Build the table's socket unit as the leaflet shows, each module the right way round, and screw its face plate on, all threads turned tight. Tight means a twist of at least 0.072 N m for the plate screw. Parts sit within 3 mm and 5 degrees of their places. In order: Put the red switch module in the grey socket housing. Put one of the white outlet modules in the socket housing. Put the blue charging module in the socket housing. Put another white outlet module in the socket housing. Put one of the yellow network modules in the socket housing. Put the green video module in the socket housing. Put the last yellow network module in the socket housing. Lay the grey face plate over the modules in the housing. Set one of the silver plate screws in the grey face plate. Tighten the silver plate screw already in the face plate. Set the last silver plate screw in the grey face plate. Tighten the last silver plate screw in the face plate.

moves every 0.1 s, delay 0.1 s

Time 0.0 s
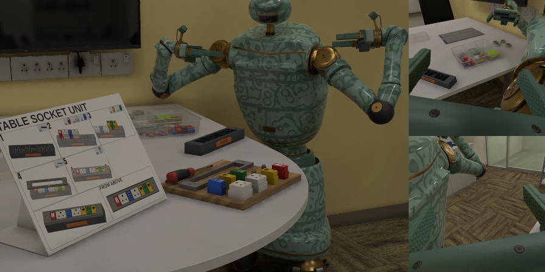C513 R512570875591507459460487409110e454616950 L619555843400508506508530595110e658613809

hold
B500501499
B501504498
B502509496
L501500500 B504513493
R501500500 L501500500 B505518491
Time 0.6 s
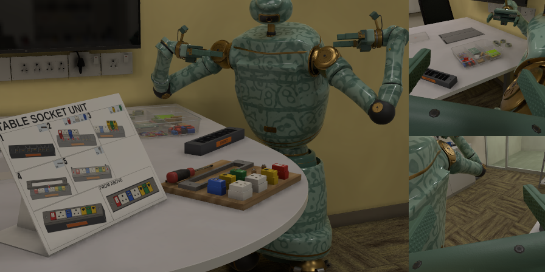C513 R513570874591507459460487409110e456616949 L620554840401508507509530595110e658613807

B506522489
B507526486
R501499500 B508530484
B510535482
B511539480
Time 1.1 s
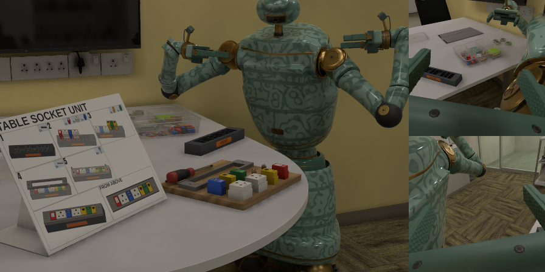C513 R519570867589507454455487411110e465616946 L624554829401508512514530594110e660613794

B512542478
B513546476
B514549474
B515553472
B516556471
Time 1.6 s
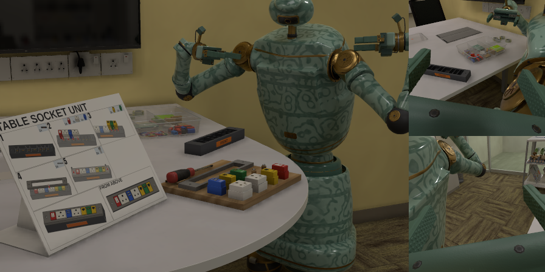C513 R529570854584507447448487416110e481616937 L631555806402508520522530593110e663613770

B517559469
B518561468
B518563467
B519566466
B520568464
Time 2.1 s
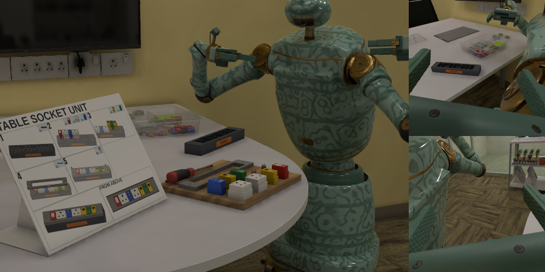C513 R541570835577507437438487422110e502616924 L636555776405508532532530590110e664613737

B521570463
B521571463
B521573462
B521574462
B522574461
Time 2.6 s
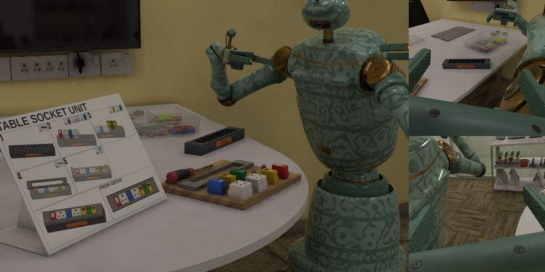C513 R552570812568507427428487432110e525616905 L638554740411508544544530584110e660613698

B523574461
B522574461
B522575461
B522575461
B522574461
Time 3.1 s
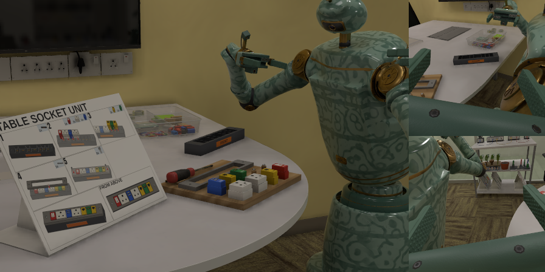C513 R559569786557507418419487443110e546616882 L634554703418508557556530577110e651613658

B522572462
B521571463
B520570463
B520569464
B520567465
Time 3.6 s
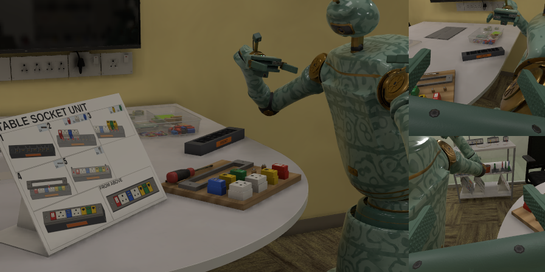C513 R563569760545507411412487454110e564616857 L626555667427508567566530569110e636613620

B519564466
B518562468
B517560469
B516557470
B515554472
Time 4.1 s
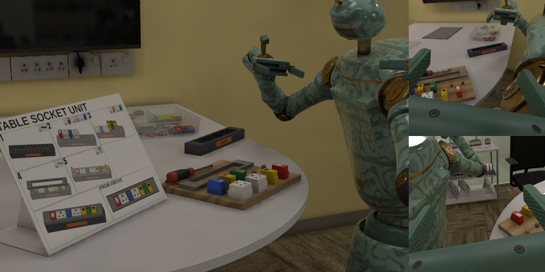C513 R563570737534507406407487465110e576616833 L614555637435508576574530560110e618613589

B515550474
B514547476
B512543477
B511540479
B510536481
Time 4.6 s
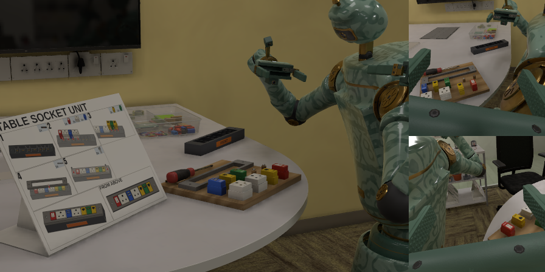C513 R562570720525507404404487474110e583616813 L603555616442508581579530553110e602613567

B509532484
B507527486
B506523488
B505519490
B504515492
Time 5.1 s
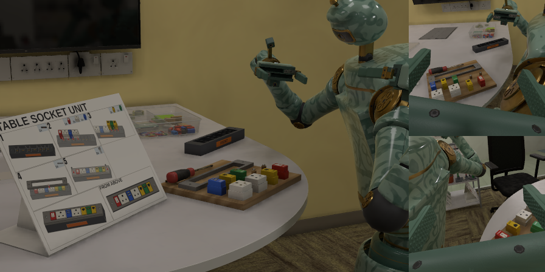C513 R560569710520507402403487479110e587616801 L596554604447508584582530549110e591613554

B503510495
B502506497
hold
hold
hold
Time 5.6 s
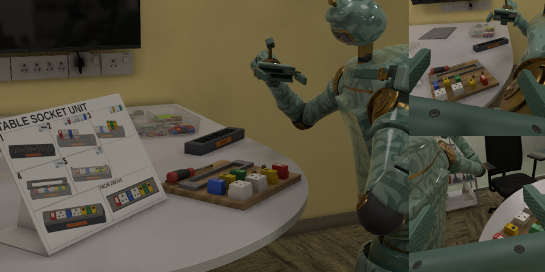C513 R559570707519507402403487480110e587616797 L594555600448508585583530548110e588613550

hold
hold
R501498500 L501498500
R502492500e502492500 L502493500e507496500
R503484500500500501500e504483500 L503485500500500501500e512491502
R503477500e504476499 L504477500e515485502
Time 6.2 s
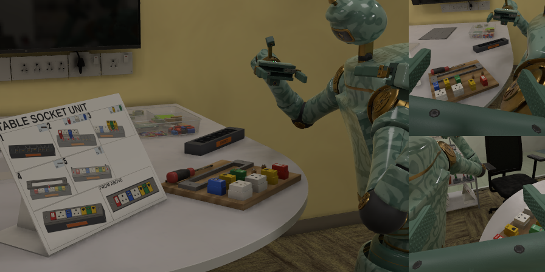C513 R559567707519507402403487480110e587614797 L594552601448508585583530548110e589612549

R502472500e502474499 L503473500e516481500
R501473500e502474499 L501474500e515481500
R500477500e504476499 L500477500e513483502
R500479500e505477498 L500478500e512484503
R500479500e505476498 L500478500e512484503
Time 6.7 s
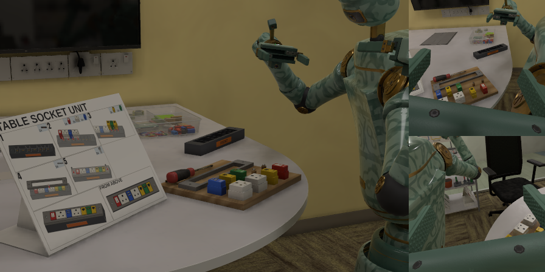C513 R560554707519507402403487480110e589601797 L595539601448508585582531547110e597603550

R500478500e504476499 L500478500e513483502
R500479500e504477499 L499479500e514484502
R499481500e504478498 L499480500e515486502
R499486500e507480498 L498485500e515489505
R498493500500500499500e507486499 L498492500500499499500e513496506
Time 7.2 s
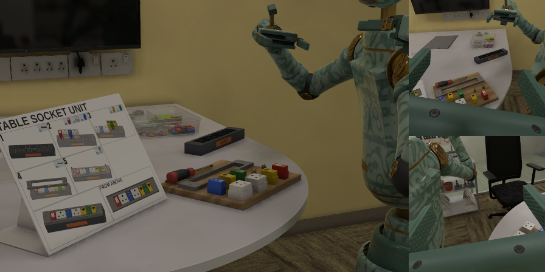C513 R560543707519507402403487480110e591589796 L594528601448508585582531547110e604595551

Re504494500 Le508500503
hold
hold
hold
R500505496503504503500
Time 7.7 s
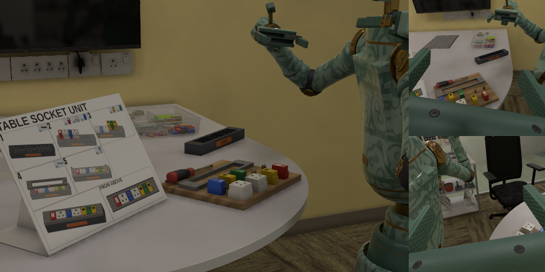C513 R559543707519507402403488480110e593585796 L594528601448508585582530548110e607594552

R498513491507507504500
R497519488510510505500
R496521487512511506500
R496523486513512505500
R496523486514512504500
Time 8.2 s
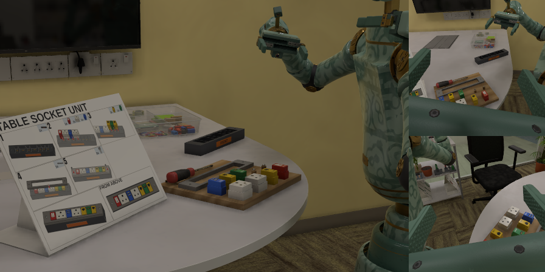C513 R557551702503523403402482493110e595582799 L594527601448508585582530548110e607594552

R496523486514513503500
R497523487514513502500
R497522488514512500500
R496517491511509499500
R497508495
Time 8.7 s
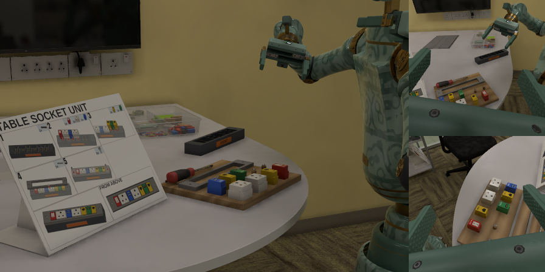C513 R555563694482546413403479509110e592575800 L594527601448508585582530548110e607593552

R500502499502502500500
hold
hold
R497506497503503497500
R493512493506507494500
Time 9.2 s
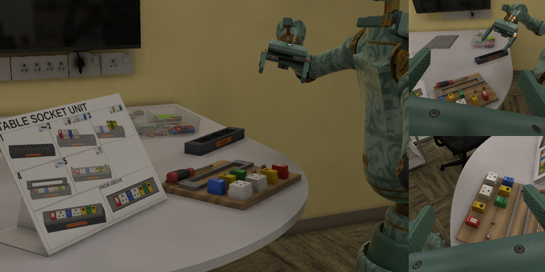C513 R555565694479549415403479512110e589574799 L594527601448508585582530548110e607593552

R492516490509510493500
R492518490511511492500
R493519490511512491500
R492519490511512491500
R492519490511512491500
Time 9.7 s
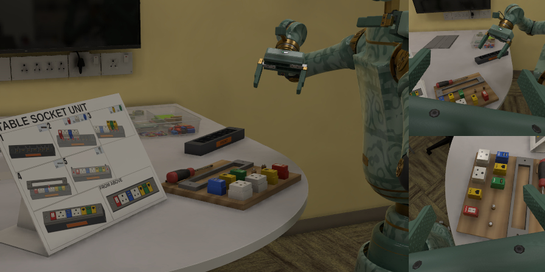C513 R550575689473566430404490527110e578572792 L594527601448508585582530548110e607593552

R493519490511512491500
R494519490512512491500
R495520491512512491500
R496521491511512492500
R497521492511511492500
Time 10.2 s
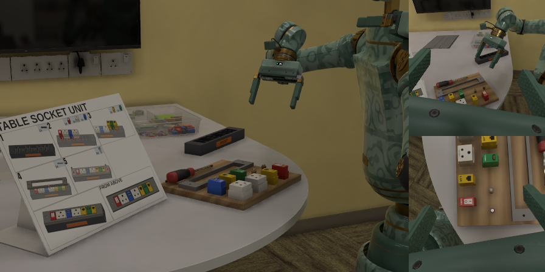C513 R546585684472583451412498547110e564568779 L594527601448508585582530548110e607593552

R499522491509509493500
R501525490507507494500
R504531488504504497500
R508537486
R512541487
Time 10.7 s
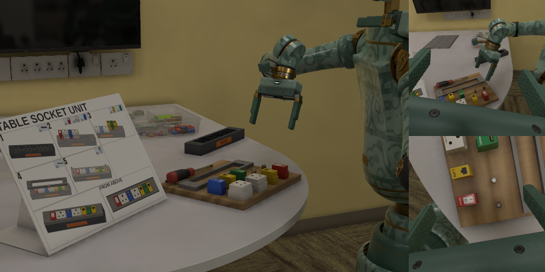C513 R546600678476591466418500557110e557569767 L594527601448508585582530548110e607593552

R515539489500500500500e503517493
R513531492e502510495
R509521494e500505497
R505510497e500502499
hold
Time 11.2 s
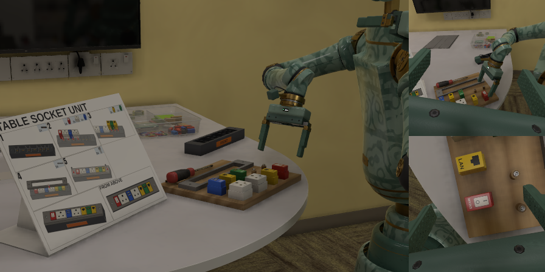C513 R552616673476591466418500558110e558577763 L594527601448508585582530548110e607593552

R501499500
hold
R500501500500500500460
R500507500500500500460
R500513500500500500460
R500517500500500500479
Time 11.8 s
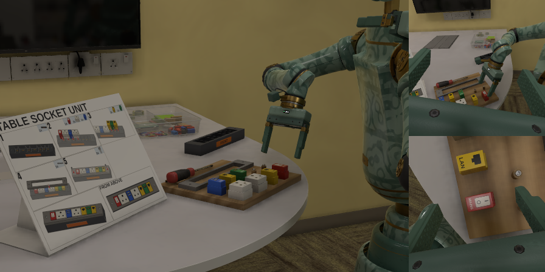C513 R552618673476591466418500557077e559577763 L594527601448508585582530548110e607593552

R500517500
R500515500
R501511500
R501506501
hold
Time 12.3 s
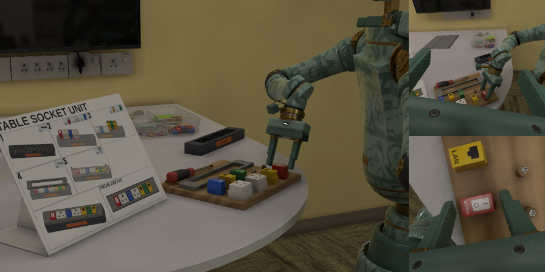C513 R552626673476591466418500558056e561582764 L594527601448508585582530548110e607593552

hold
R500499500500500500460
R500499500500500500460
R500499500500500500460
R501500500500500500490
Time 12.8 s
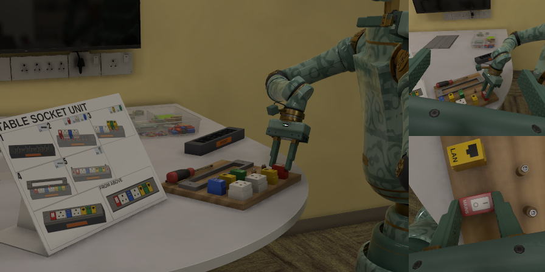C513 R552626673476591466418500558038e561582764 L594527601448508585582530548110e607593552

R501500500500500500490
R501500500500500500490
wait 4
R500491500
R500481500
R498467502
R495460508
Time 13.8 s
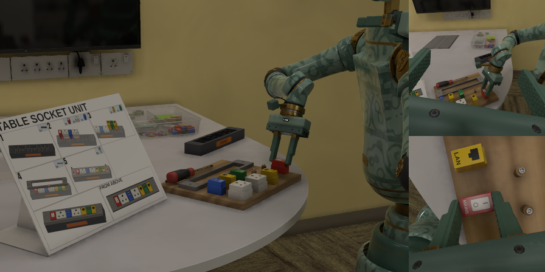C513 R552621673476591466418500558038e560580764 L594527601448508585582530548110e607593552

R486470523500499500500
R476487538
R470497546
R469500548500500500500
R470501547
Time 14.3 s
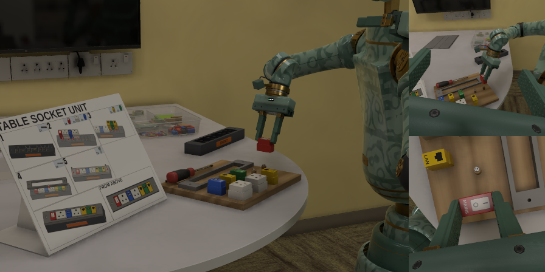C513 R541611689476591465418500557038e564572777 L594527601448508585582530548110e607594552

R470501547500499500500
R470501548
R470501548
R470501547501500501500
R470501547
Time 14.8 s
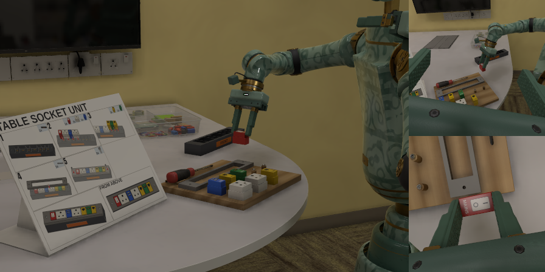C513 R526611714477590464417501556038e577567793 L594527601448508585582530548110e607593552

R470500547501499500500
R470500547
R471501547
R471501547
R471500546500499500500
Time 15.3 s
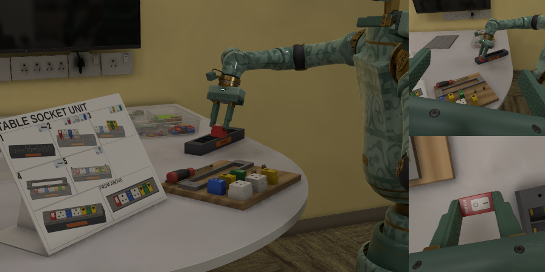C513 R510612739477591465416500555038e582564798 L594527601448508585582530548110e607593552

R472501544
R477506537
R483510528
R490514516
R495516507
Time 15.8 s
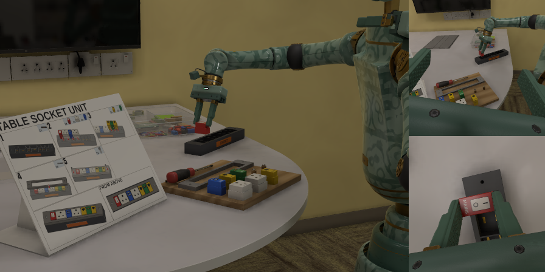C513 R497615758478591464416501554038e580563797 L594527601448508585582530548110e607593552

R499511502
hold
hold
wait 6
R500499499
R499500498500499500500
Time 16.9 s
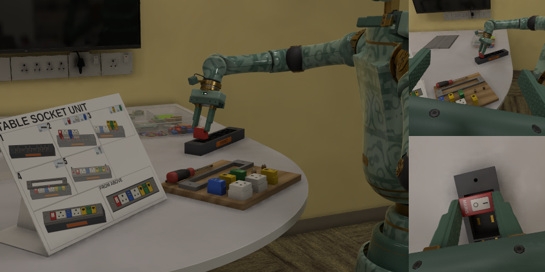C513 R497619759477591464416500554038e579565796 L594527601448508585582530548110e607593552

R498501498
R499504499
R500505500
R501506500
R501505500
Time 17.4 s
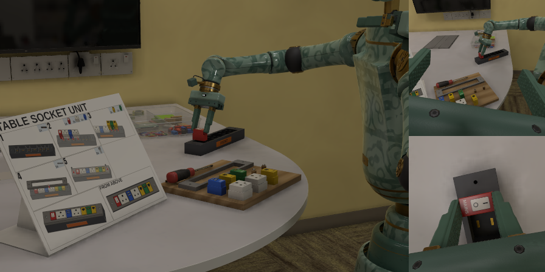C513 R496620758478591464415500553038e579566795 L594527601448508585582530548110e607593552

R501505500
R500505500
R500507500
R500508500
R501505500
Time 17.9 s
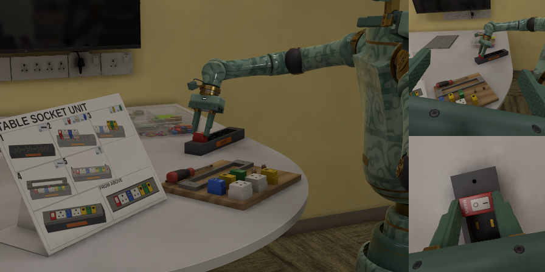C513 R496623758478591464415500553038e579567795 L594527601448508585582530548110e607593552

R501505500
R501505500
R501506500
R501504500
hold
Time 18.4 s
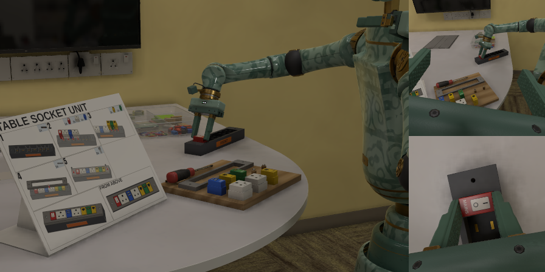C513 R496626758478591464415500553038e579568794 L594527601448508585582530548110e607593552

hold
R500500500500500500514
hold
hold
hold
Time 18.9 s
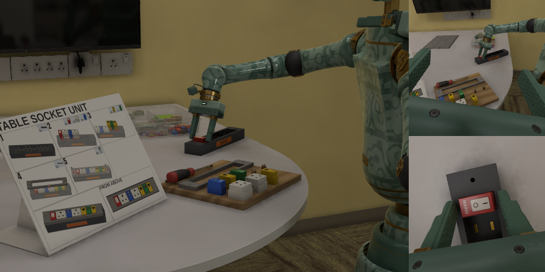C513 R496627759477591464415500553052e579569794 L594527601448508585582530548110e607593552

R501498499
R501491499
R501483498500500500504
R503475490
R507473479
R512482465499500501500
